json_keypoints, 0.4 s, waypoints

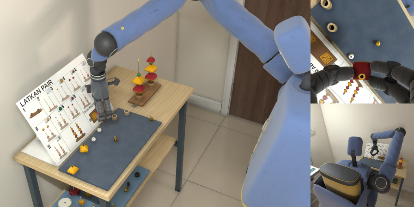R 796 92 889, 1 1 -100, -75 66 0, 26, tips 0 -26 159, 15 23 160, -15 23 160. Base. Camera -3 1176 1945, 36 -71 -60, -89 -46 1
{"arm": {"points": [795.6, 90.1, 1009.0, 813.6, 76.6, 888.9, 778.9, 107.0, 889.1], "thumb": [0.0, -25.8, 158.8], "index": [15.2, 22.9, 160.0], "middle": [-15.2, 22.8, 160.4]}, "base": [0.0, 0.0, 0.000]}

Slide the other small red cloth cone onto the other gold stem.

{"arm": {"points": [801.7, -42.5, 1074.5, 809.1, -55.5, 954.4, 794.6, -27.6, 954.6], "thumb": [0.0, -21.9, 157.3], "index": [15.2, 20.1, 159.0], "middle": [-15.2, 19.0, 159.1]}, "base": [0.1, 0.0, 0.000]}
